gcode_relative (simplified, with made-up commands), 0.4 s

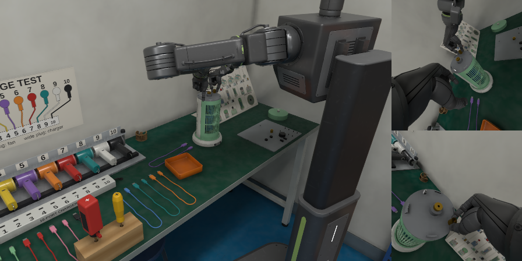R 561 62 1056, 0 2 -100, 89 45 1, 4, tips 10 26 105, 15 48 106, 6 37 64, -8 35 56, -18 34 50. L 431 204 1096, 0 -2 -100, -86 50 -1, 23, tips 13 -15 104, 13 -64 105, 6 -37 62, -8 -33 55, -18 -33 50. Base. Camera -588 836 1582, 76 -45 -48, -50 -87 2

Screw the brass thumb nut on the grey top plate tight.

T1 G91 G1 X0.0 Y0.0 Z0.0 A0.0 B0.0 C0.0 S9.3
T1 M100 (thumb) -1.3 -10.8 1.7
T1 M100 (index) -3.4 11.9 1.7
T2 G91 G1 X0.0 Y0.0 Z0.0 A0.0 B0.0 C0.0 S23.4
